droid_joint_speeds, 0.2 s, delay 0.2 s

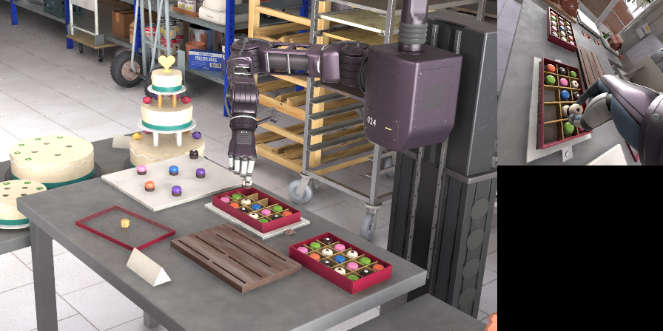R joints 83 64 -93 126 78 -47 5, 413 -123 72, 0 -1 -100, 51 86 0, 11, tips 13 21 104, 13 54 105, 5 37 59, -8 34 53, -18 34 48. Torso joints 643. Base. Camera 1372 1408 828, -49 -79 -37, -85 52 3

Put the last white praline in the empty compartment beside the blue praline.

[-0.12, -0.16, -0.04, 0.11, -0.28, 0.02, 0.15, 1.00, 0.000, 0.000, 0.000, 0.000, 0.000, 0.000, 0.000, 0.000, 0.000, 0.000, 0.000, 0.000, 0.000, 0.000, 0.000, 0.000, 0.000, 0.000, 0.00]
